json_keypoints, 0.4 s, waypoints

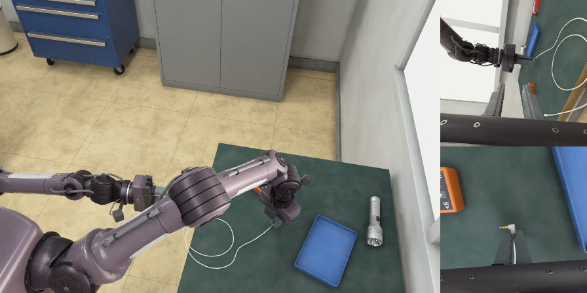R 419 -615 34, 1 0 -100, -62 -78 -1, 6. L 379 -332 130, 13 -99 -7, -8 6 -100, 27. Camera -195 -558 1011, 66 12 -74, 20 -98 1
{"right": {"points": [418.2, -615.1, 154.0, 427.0, -604.6, 34.1, 410.9, -624.9, 34.0]}, "left": {"points": [364.1, -213.7, 138.5, 377.6, -330.9, 106.3, 381.2, -333.9, 153.3]}}

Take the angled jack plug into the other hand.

{"right": {"points": [420.4, -586.1, 208.2, 428.8, -579.2, 88.3, 411.3, -588.9, 88.1]}, "left": {"points": [364.4, -214.2, 138.2, 377.8, -331.4, 105.9, 381.5, -334.4, 153.0]}}
